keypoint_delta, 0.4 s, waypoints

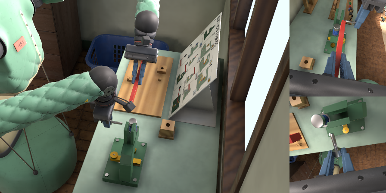R -96 912 767, 2 99 14, -19 14 -97, 19. L -4 877 921, -15 67 -72, -98 0 19, 12. Base. Camera 1122, 2 72 69, 100 -3 0

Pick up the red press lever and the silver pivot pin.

R503499479497503482504498517 L500498435512499496489498501 B500500500
